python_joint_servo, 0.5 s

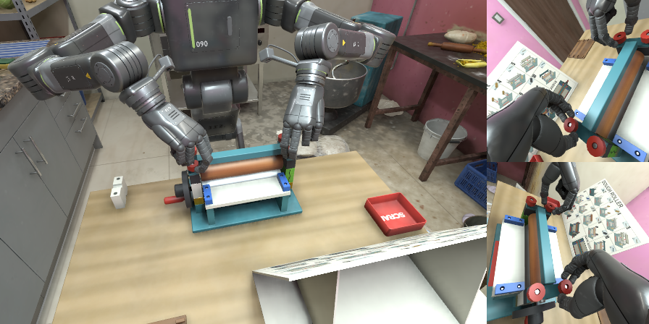R joints 74 43 -66 96 82 -67 -3, 512 -126 1059, 0 0 -100, 60 80 -1, 23, tips 14 30 124, 24 68 125, 6 67 124, -9 41 58, -21 41 52. L joints 75 38 -68 103 62 -72 31, 515 97 1060, 0 1 -100, -86 51 0, 23, tips 14 -29 124, 24 -67 125, 6 -67 124, -9 -40 59, -22 -40 53. Torso joints 366. Base. Camera 966 -115 1429, -75 17 -64, 23 97 -1
right.servo_j([1.299, 0.742, -1.152, 1.684, 1.423, -1.178, -0.054])
right.gripper.move(0.023)
right.move_thumb(0.014, 0.030, 0.124)
right.move_index(0.024, 0.068, 0.125)
right.move_middle(0.006, 0.067, 0.124)
right.move_ring(-0.009, 0.041, 0.058)
right.move_little(-0.021, 0.041, 0.052)
left.servo_j([1.315, 0.666, -1.195, 1.794, 1.084, -1.264, 0.538])
left.gripper.move(0.023)
left.move_thumb(0.014, -0.029, 0.124)
left.move_index(0.024, -0.067, 0.125)
left.move_middle(0.006, -0.067, 0.124)
left.move_ring(-0.009, -0.040, 0.059)
left.move_little(-0.022, -0.040, 0.053)
torso.move(0.366)
base.move(0.000, 0.000, 0.000)

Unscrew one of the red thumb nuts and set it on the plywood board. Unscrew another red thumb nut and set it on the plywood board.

right.servo_j([1.306, 0.637, -1.204, 1.879, 0.829, -1.557, 1.119])
right.gripper.move(0.022)
right.move_index(0.024, 0.067, 0.125)
right.move_middle(0.006, 0.066, 0.124)
right.move_ring(-0.010, 0.041, 0.057)
right.move_little(-0.021, 0.040, 0.052)
left.servo_j([1.318, 0.573, -1.118, 1.390, 1.724, -1.342, -0.736])
left.gripper.move(0.026)
left.move_thumb(0.014, -0.027, 0.124)
left.move_middle(0.006, -0.067, 0.125)
left.move_ring(-0.009, -0.040, 0.061)
left.move_little(-0.021, -0.038, 0.056)
